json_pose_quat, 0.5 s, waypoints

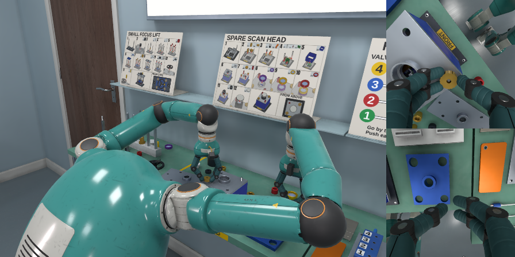R 367 -402 157, 1 0 -100, -1 -100 0, 7, tips 0 -13 146, 12 12 147, -12 12 147. L 346 -100 133, 0 -1 -100, -73 68 -1, 17, tips 0 17 145, 12 -17 146, -12 -17 146. Base. Camera -391 -651 651, 72 60 -34, 64 -77 0
{"right": {"position": [0.367, -0.402, 0.157], "rotation": [0.001, -1.000, 0.005, -0.004], "gripper": 0.007, "thumb": [0.000, -0.013, 0.146], "index": [0.012, 0.012, 0.147], "middle": [-0.012, 0.012, 0.147]}, "left": {"position": [0.346, -0.100, 0.133], "rotation": [0.002, 0.397, -0.918, 0.004], "gripper": 0.017, "thumb": [0.000, 0.017, 0.145], "index": [0.012, -0.017, 0.146], "middle": [-0.012, -0.017, 0.146]}, "base": [0.000, 0.000, 0.000]}

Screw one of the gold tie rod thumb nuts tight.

{"right": {"index": [0.012, 0.011, 0.147]}, "left": {"position": [0.347, -0.100, 0.133], "rotation": [-0.001, -0.005, -1.000, 0.001], "gripper": 0.002, "thumb": [0.000, 0.011, 0.143], "index": [0.012, -0.013, 0.145], "middle": [-0.012, -0.012, 0.145]}}
